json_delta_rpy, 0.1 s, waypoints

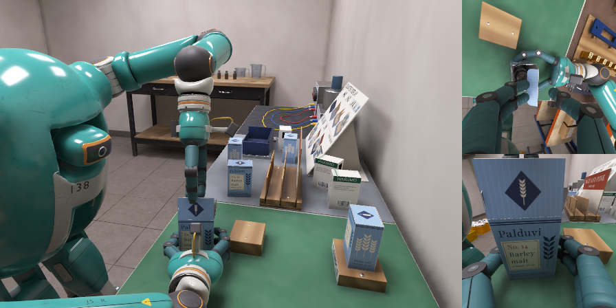R 443 -74 41, -17 97 -18, 98 18 2, 64, tips 0 -55 147, 12 26 150, -12 26 150. L 431 -90 151, 8 -33 -94, 22 -91 34, 30, tips 0 24 146, 12 -23 146, -12 -23 147. Base. Camera 599 -563 411, -19 92 -35, 98 21 1

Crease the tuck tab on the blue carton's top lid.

{"right": {"position": {"x": 0.6, "y": -0.3, "z": 1.1}, "rotation": {"roll": 0.2, "pitch": -0.4, "yaw": 0.0}, "grip": 0.39, "thumb": {"thumb_x": 0.0, "thumb_y": 8.0, "thumb_z": 0.8}, "index": {"index_x": 0.0, "index_y": -5.6, "index_z": -0.9}, "middle": {"middle_x": 0.0, "middle_y": -7.2, "middle_z": -1.8}}, "left": {"position": {"x": 39.1, "y": 8.4, "z": 0.0}, "rotation": {"roll": 9.1, "pitch": 2.2, "yaw": 0.1}, "grip": 0.23, "thumb": {"thumb_x": 0.0, "thumb_y": -0.4, "thumb_z": 0.0}, "index": {"index_x": 0.0, "index_y": -0.3, "index_z": 0.1}, "middle": {"middle_x": 0.0, "middle_y": -0.9, "middle_z": 0.6}}, "base": {"forward": -0.1, "left": -0.2, "turn_left": 0.0}}
